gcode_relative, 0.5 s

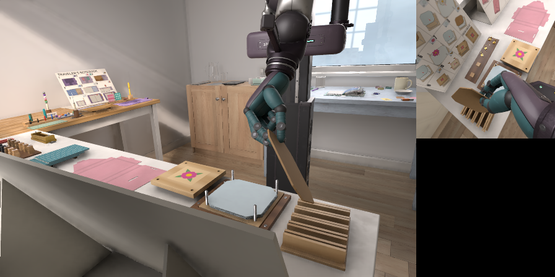R 514 90 172, 51 51 -69, 16 -85 -51, 0, tips 15 39 124, 24 52 125, 6 53 124, -10 42 56, -22 42 51. Base. Camera 974 199 331, -83 -46 -31, -46 88 -6

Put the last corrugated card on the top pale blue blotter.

G91 G1 X-42.2 Y-43.4 Z-17.5 A19.4 B9.6 C-41.6 S0.0
